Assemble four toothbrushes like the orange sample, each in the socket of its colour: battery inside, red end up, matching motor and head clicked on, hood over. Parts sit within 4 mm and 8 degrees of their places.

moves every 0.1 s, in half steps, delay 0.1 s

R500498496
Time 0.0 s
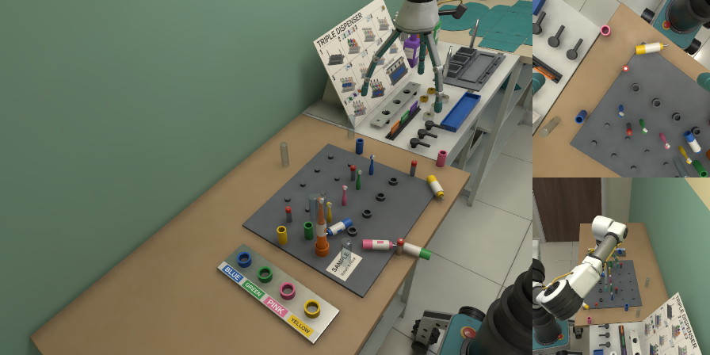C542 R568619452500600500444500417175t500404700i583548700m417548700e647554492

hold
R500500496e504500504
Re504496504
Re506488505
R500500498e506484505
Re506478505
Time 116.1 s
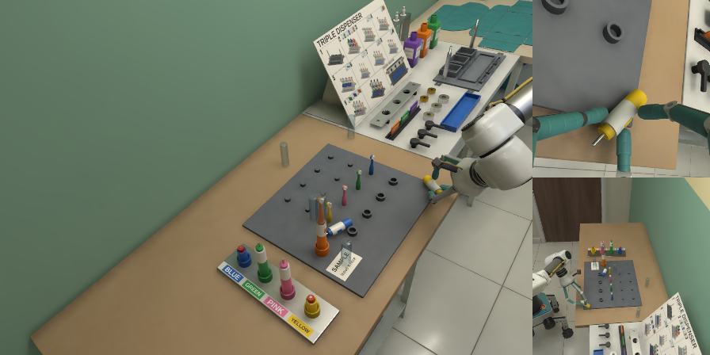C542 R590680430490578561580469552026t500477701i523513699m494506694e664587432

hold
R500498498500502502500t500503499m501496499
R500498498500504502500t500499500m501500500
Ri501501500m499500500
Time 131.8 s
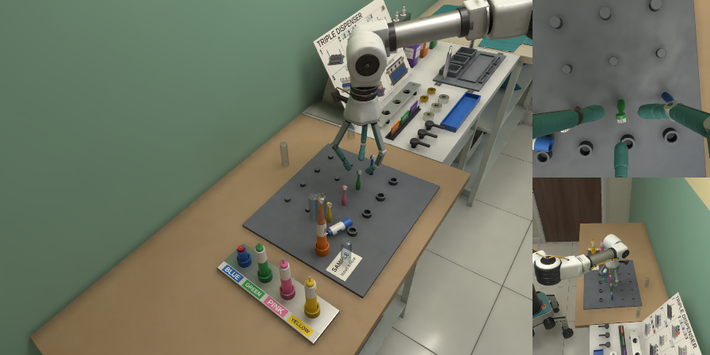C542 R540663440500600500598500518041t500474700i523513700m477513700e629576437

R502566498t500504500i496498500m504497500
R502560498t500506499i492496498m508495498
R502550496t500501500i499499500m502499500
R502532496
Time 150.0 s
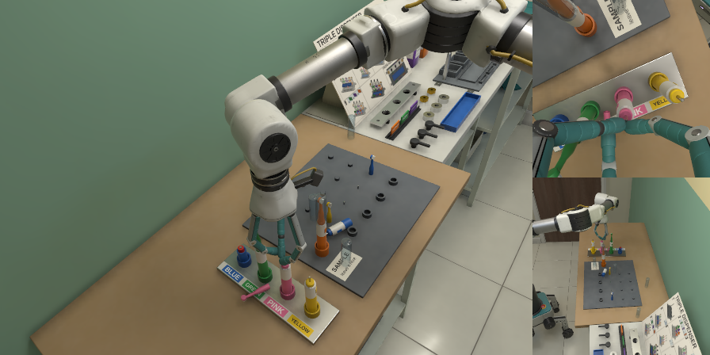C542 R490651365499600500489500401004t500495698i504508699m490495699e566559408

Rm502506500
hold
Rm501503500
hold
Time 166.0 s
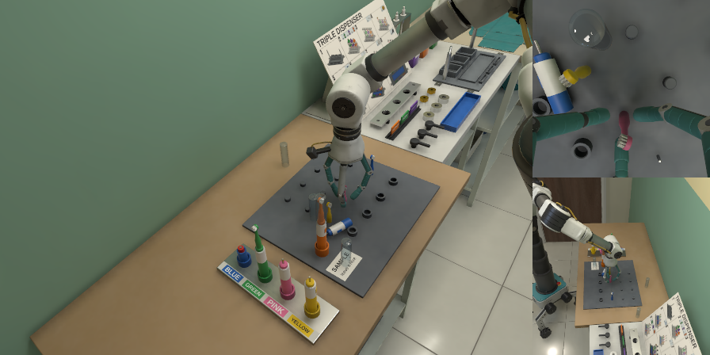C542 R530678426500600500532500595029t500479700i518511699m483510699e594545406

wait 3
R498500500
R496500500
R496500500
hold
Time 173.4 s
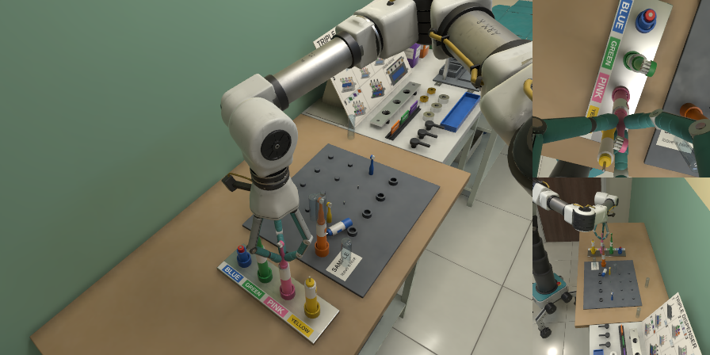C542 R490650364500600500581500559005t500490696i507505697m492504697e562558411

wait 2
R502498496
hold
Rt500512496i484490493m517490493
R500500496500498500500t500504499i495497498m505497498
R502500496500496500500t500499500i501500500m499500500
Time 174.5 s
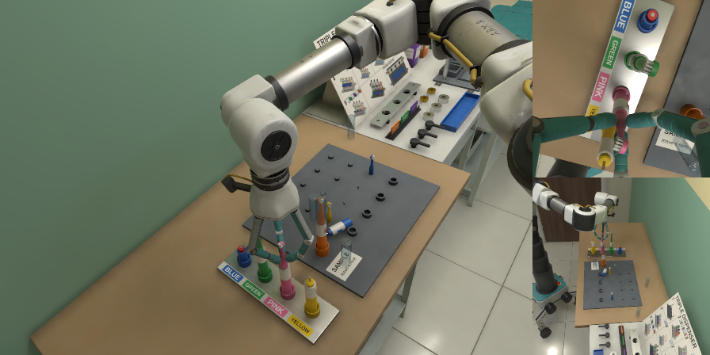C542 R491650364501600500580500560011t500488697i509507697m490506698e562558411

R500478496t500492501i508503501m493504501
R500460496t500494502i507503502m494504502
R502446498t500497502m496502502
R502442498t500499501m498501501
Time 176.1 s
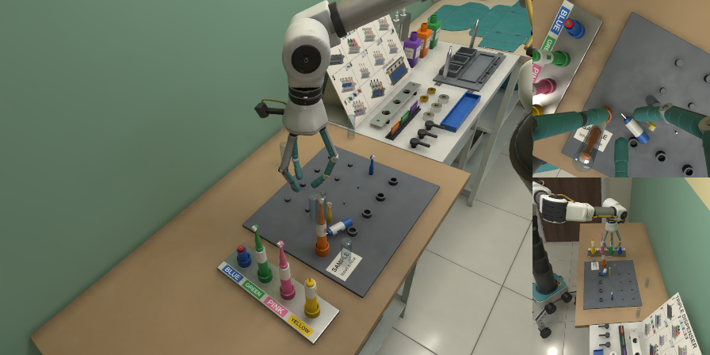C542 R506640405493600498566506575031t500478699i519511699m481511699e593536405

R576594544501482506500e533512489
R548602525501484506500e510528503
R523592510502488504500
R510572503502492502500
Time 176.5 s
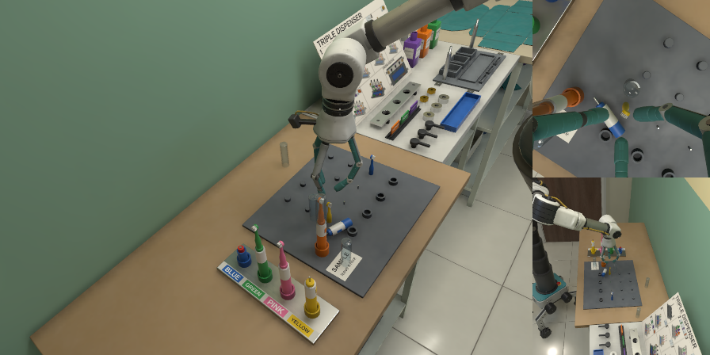C542 R518655412489599497558509581031t500478699i519511699m481511699e601536401

R502542498
hold
hold
hold
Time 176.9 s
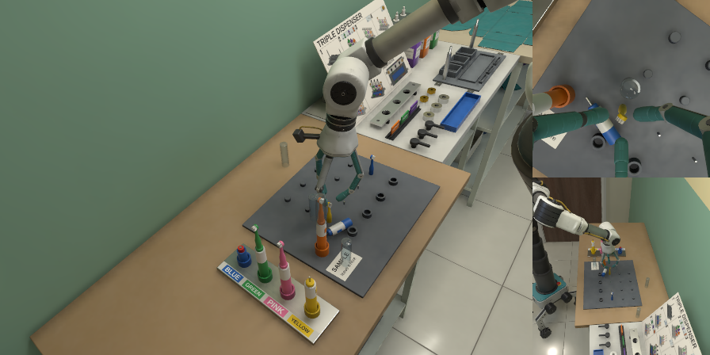C542 R518663413489599498556508583031t500478699i519511699m481511699e599538403

R500498496
hold
hold
R496498496
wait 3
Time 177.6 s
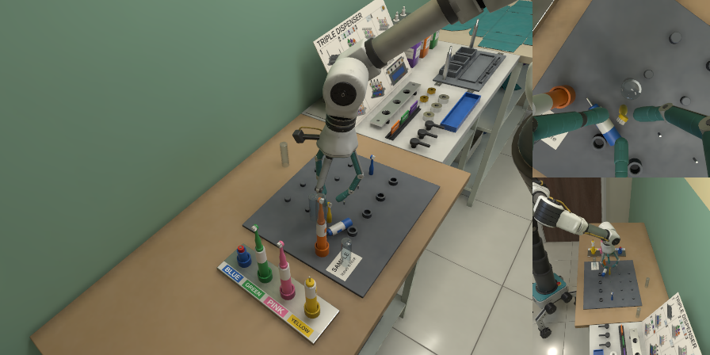C542 R518663413489599498556508583031t500478699i519511699m481511699e599538403

hold
R502518498500500502500t500502500i498499500m501499500
R502538498t500504499i494497498m507496498
R502558498500498502500t500501500i499500500m501499500
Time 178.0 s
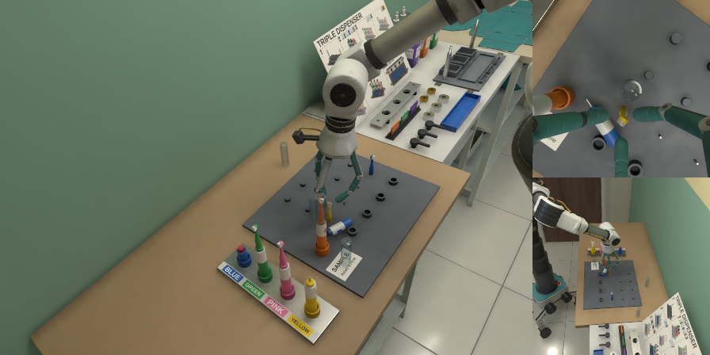C542 R518664413488599498556509583029t500479699i518510699m482510699e599539403

R500564500t500504499i494497498m506496498
R502560498t500499501i502501501m497502501
R502550498i502501501
R500532496
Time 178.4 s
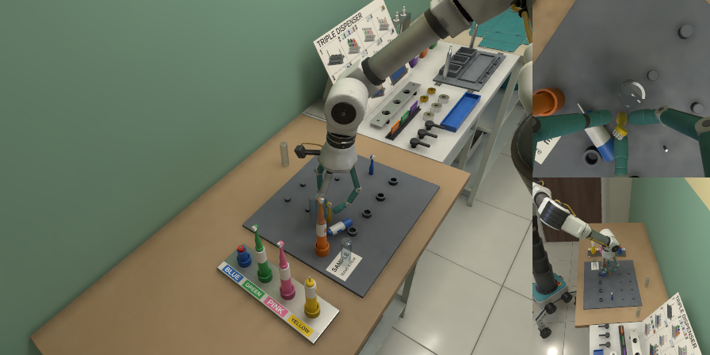C542 R518675413488599497555509583023t500481699i515509698m485509698e594542406

hold
hold
hold
hold
R500498496500504500500t500505500i496498500m504497500
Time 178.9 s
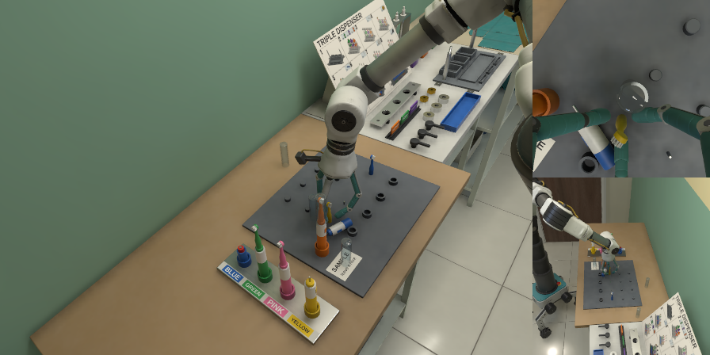C542 R518678413488599497555509583027t500480699i517510699m483510699e592544407

Rt500510500i491495500m509495500
R502498496500504500500t500505498i493496498m506496498
Rt500501500i500499500m501500500
Rt500503501i498499501m502499501
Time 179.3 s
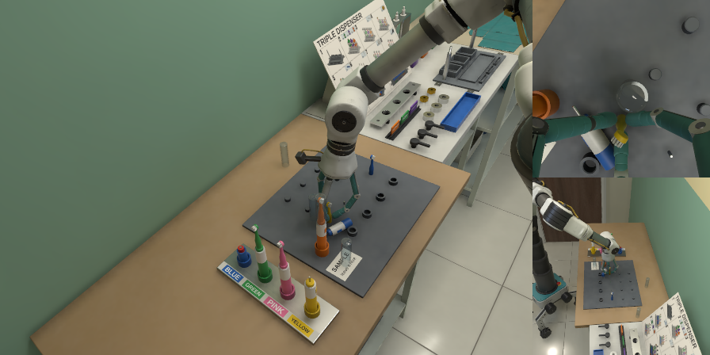C542 R518678413488599498557509582011t500487698i510506698m489506698e592544407

R500496498t500507499i491495498m509495498
Rt500516494i479488491m520488491
R500494498t500521490i473484486m527484486
R500484496t500518492i475486488m524486488
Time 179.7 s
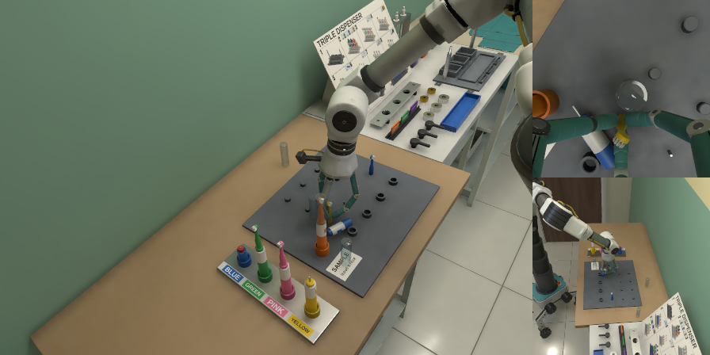C542 R518678413488599498557509582007t500491698i509505699m491505699e592543407

R500470496500502500500t500519492i473484486m526485487e515500495
R500454496500506500500i472484486m527485487
R500438496500514498500t500519492
R501408494500532498500i472483485
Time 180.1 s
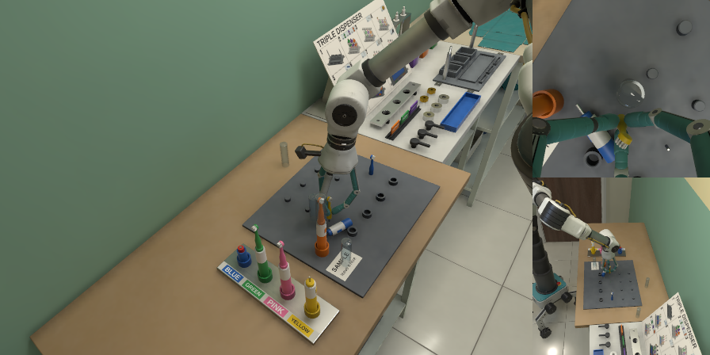C542 R518673413487599498558509581006t500491698i509505699m492505698e594542406

R501378492498550496500
R501352486498564496500e548446467
R504340476498572496500e546446462
R509344455498576496500
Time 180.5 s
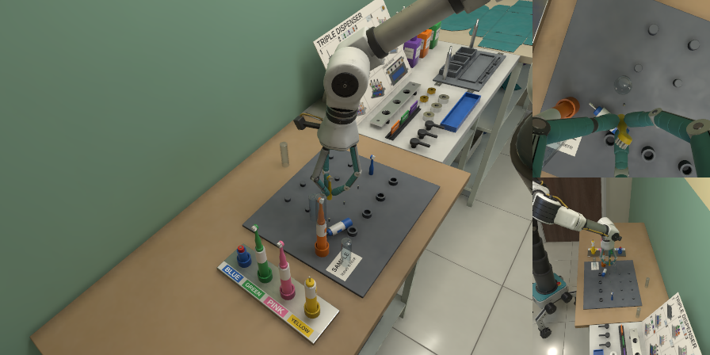C542 R519654412489599501578508561006t500491698i509505699m492505698e601535402

R513362429500576496500
R515412393500576496500
R512466361500576498500e487456485
R498508341500578498500e452484515
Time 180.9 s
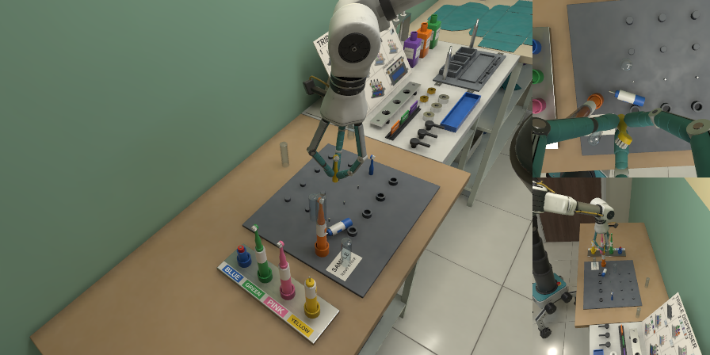C542 R521633400492600505597507523006t500491698i509505699m492505698e608523394

R478526337502578500500e417514544
R454530341502578500500e378554570
R433530350502576502500e347600583
R423526366502572502500
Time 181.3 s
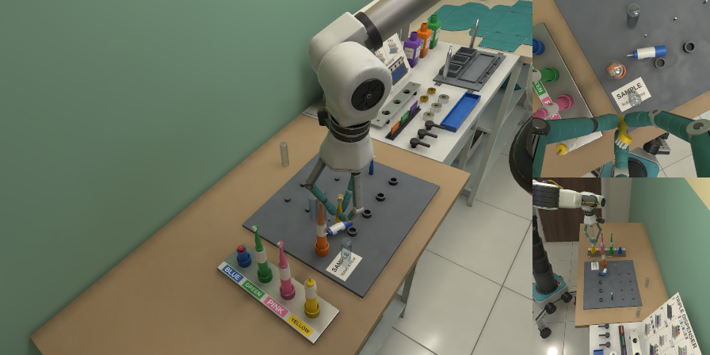C542 R518637374495599509598507480006t500491698i509505699m492505698e596523399

R421522384502566504500
R433516409502554504500
R447512430502540502500
R468506457502524502500
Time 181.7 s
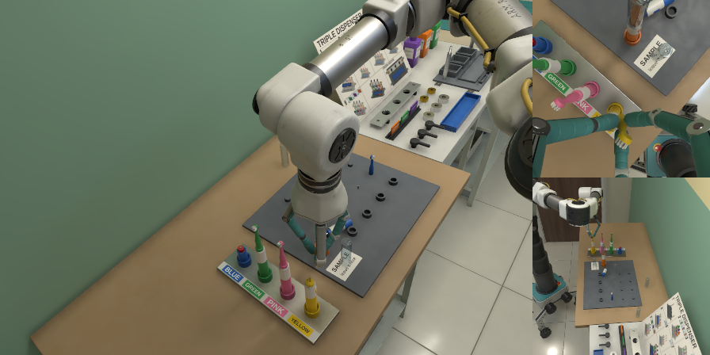C542 R506641356497599511585508447006t500491698i509505699m492505698e569548411

R484502476
R497498490
hold
hold
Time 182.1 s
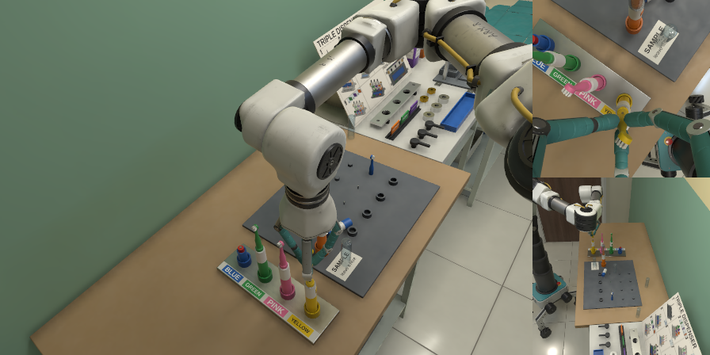C542 R502642353498599512580509441006t500491698i509505699m492505698e560559411

hold
Rt500518493i471483485m527485486
hold
R504498498
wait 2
R504498496
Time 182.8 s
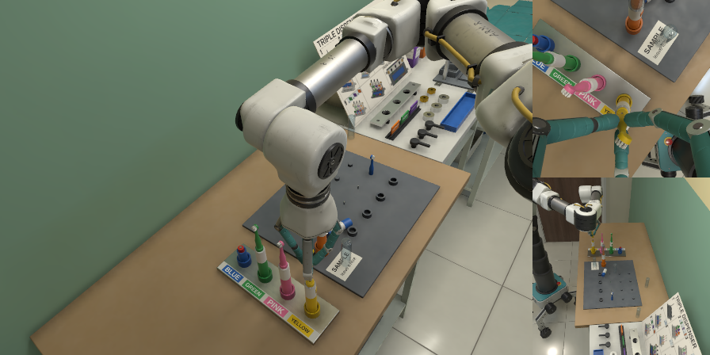C542 R503642353498599512580509441006t500491698i509505699m492505698e560558411

hold
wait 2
R498508498497502494500
R494518499493502489500
R494526499493500487500
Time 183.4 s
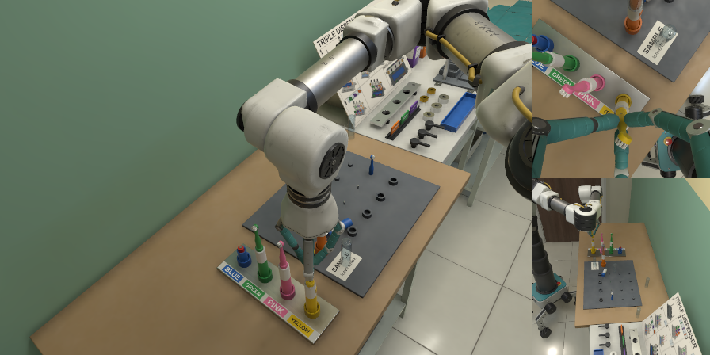C542 R503642353498599512580509441006t500491698i509505699m492505698e560558411

R496528500495500491500
R500528498
R502530496
R502530496
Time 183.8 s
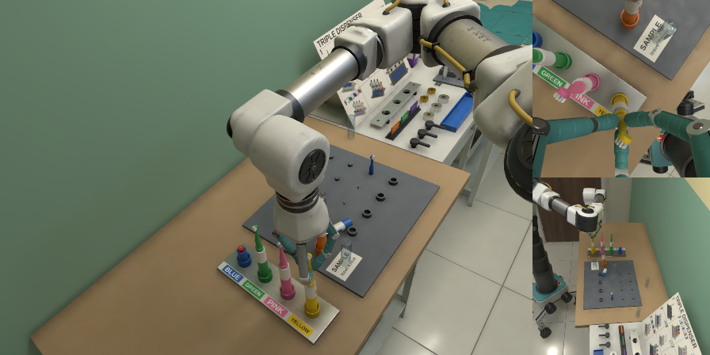C542 R502647353504600509580502441006t500491698i509505699m492505698e558561411

R502532496
R500530498
R502532498t500521492i471485486
hold
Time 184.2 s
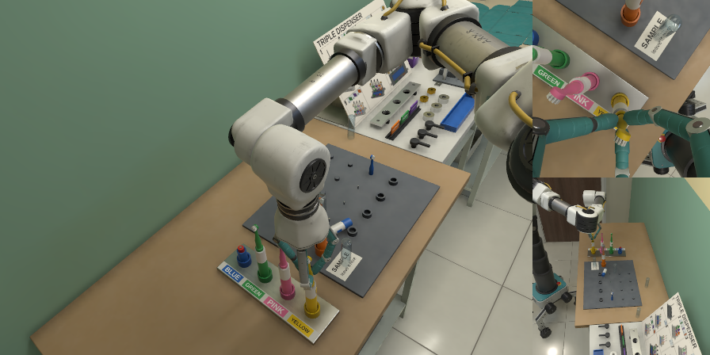C542 R502650353504600509580502441006t500491698i510503699m494505697e557563411

hold
R502514500
R502506500
R502500500
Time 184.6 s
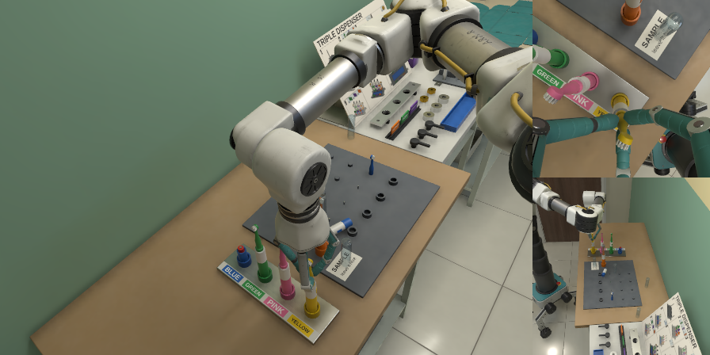C542 R502651352504600509580502440006t500491697i511503698m494506697e557563411

R502498500
R502498498
hold
hold
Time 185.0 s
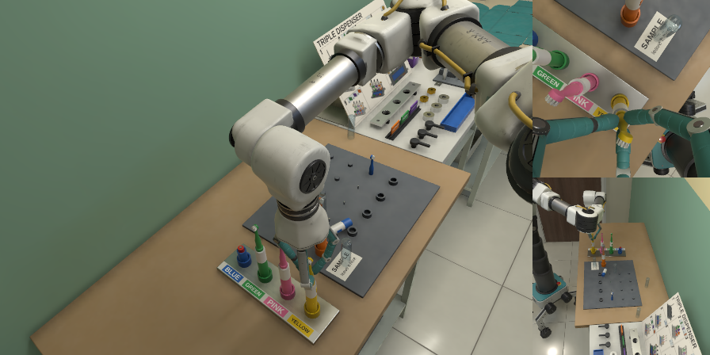C542 R502650353504600509580502440006t500491698i511504699m494506697e558562411

hold
R502498498
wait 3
R502498496
hold
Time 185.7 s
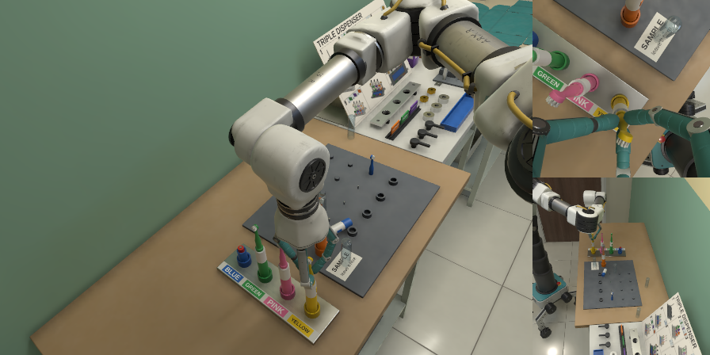C542 R502650353504600509580502440006t500491698i510504699m494506698e558562411

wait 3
R500500496500498500500t500510496i485492494m513491494
R500500496498496500500t500500499i500500501m500500501
Rt500499500i501500500m499500500
R502500496t500499500i501501500m499501500
Rt500499500i501501499m499501499
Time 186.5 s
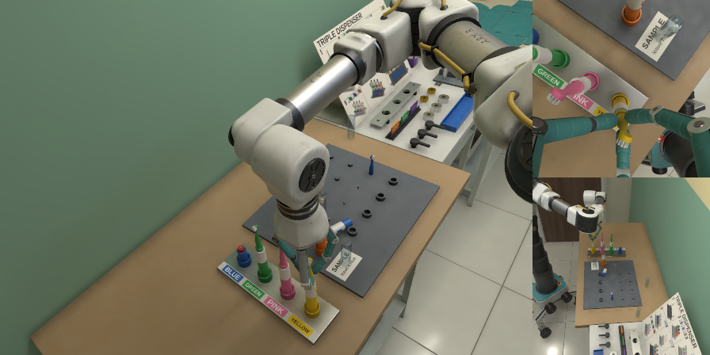C542 R502650353504600508581501442010t500490698i512504700m492507699e558562411

R502498496t500498500i502501499m498501499
R502482496t500489501i508506500m490504501
R502464498t500485501i511508500m486506501
R502450498t500488501
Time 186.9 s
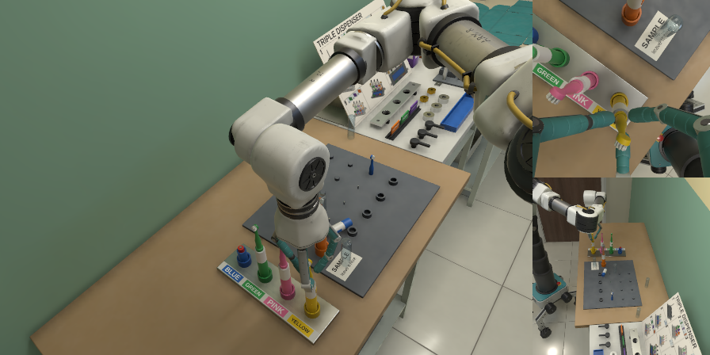C542 R502649353504600508581501442024t500482698i518508699m486510698e558562411

R502444496t500494501m493503501
R500438498500496500500
R504432504500490498500i500501501
R513428533496478498500
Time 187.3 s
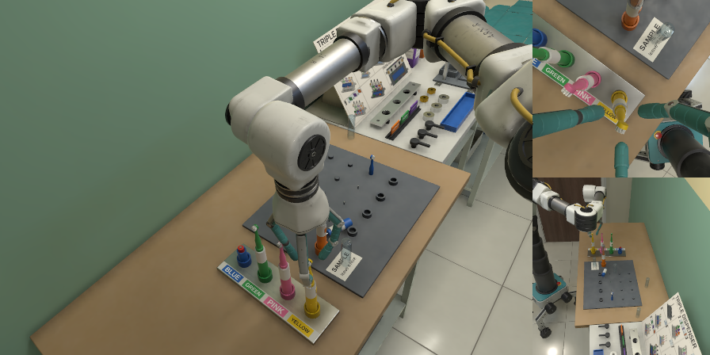C542 R502640353504600508582501443042t500473700i524513699m477514699e559559411

R523430567494466497500
R534448606492456497500e637354474
R543470631490450497500e643362458
R546488645488446497500e633392453
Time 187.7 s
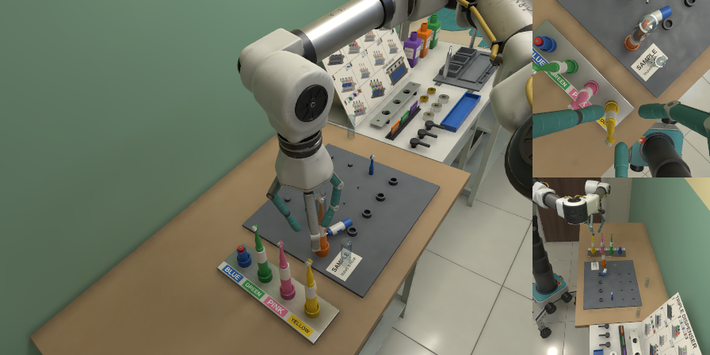C542 R506630365505600505591498460042t500473700i524514700m476514700e572544410

R545498651488446499500e613422453
R545510649490444499500e588460465
R544528641490444501500
R535566608490444501500
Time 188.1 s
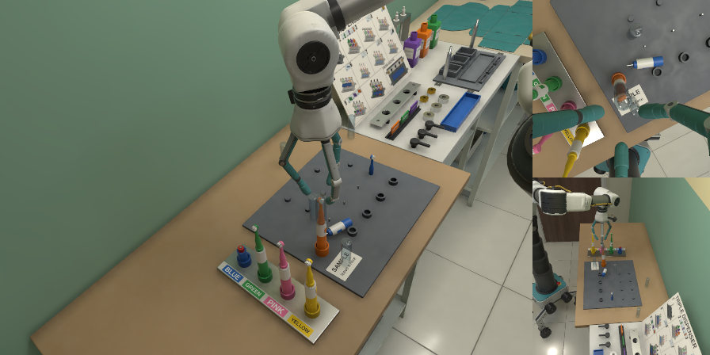C542 R513630389505600500599495489042t500473700i524514700m476514700e591529403

R525606573490444501500
R513636535492444501500
R505648515492446501500
R500640502492450503500
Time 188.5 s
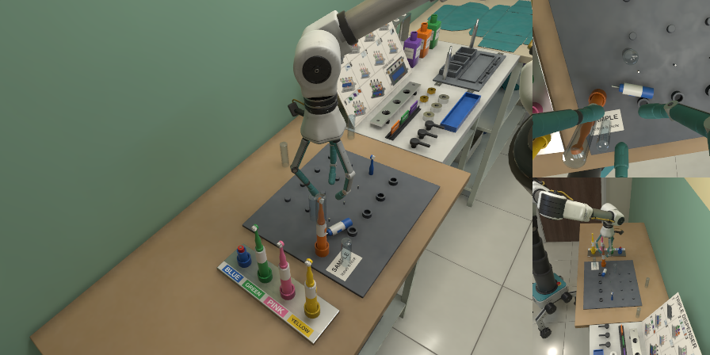C542 R517648402505600495598496521042t500473700i524514700m476514700e593532404

R500624498494456503500
R500598498494464503500
R502574496496474502500
R500544498498484502500
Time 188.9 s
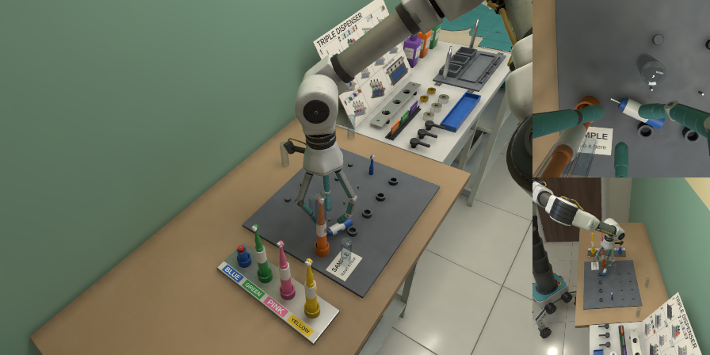C542 R517668402506599492590499544042t500473700i524514700m476514700e585541408

hold
hold
R502498496
hold
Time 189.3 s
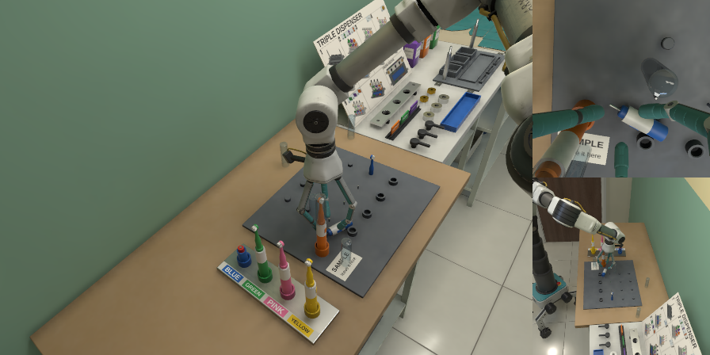C542 R516672402506599491587499549042t500473700i524514700m476514700e582543409

hold
hold
hold
R498496498
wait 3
